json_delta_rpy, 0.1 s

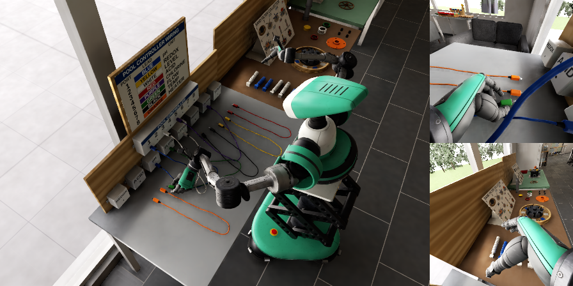R 495 -399 264, 70 1 -71, 1 -100 0, 96, tips 15 -12 123, 21 106 124, 4 106 125, -13 107 122, -28 104 102. L 558 432 17, 57 30 -77, 47 -88 0, 14, tips 15 -27 125, 15 -67 125, 6 -43 74, -10 -40 66, -21 -39 60. Base. Camera -14 975 1353, 32 -52 -79, -85 -53 0

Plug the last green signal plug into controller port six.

{"left": {"position": {"x": 0.8, "y": -1.0, "z": -0.4}, "rotation": {"roll": 0.0, "pitch": 0.0, "yaw": -1.0}}}
